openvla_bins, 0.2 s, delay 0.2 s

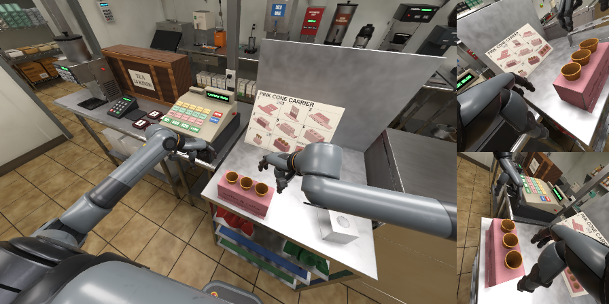R 146 88 546, 0 70 72, -38 -66 65, 83, tips 16 -3 123, 28 96 125, 6 96 124, -13 40 66. L -103 37 685, 19 70 69, -81 51 -29, 56, tips 17 3 123, 28 -95 125, 6 -44 75, -13 -41 66. Base. Camera 1529, 0 -70 -72

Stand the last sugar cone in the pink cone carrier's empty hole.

134 129 126 128 128 128 220 128 128 128 128 128 128 128 128 128 128 128 128 128 128 128 128 128 128 149 128 128 128 128 128 128 128 128 128 128 128 128 128 128 128
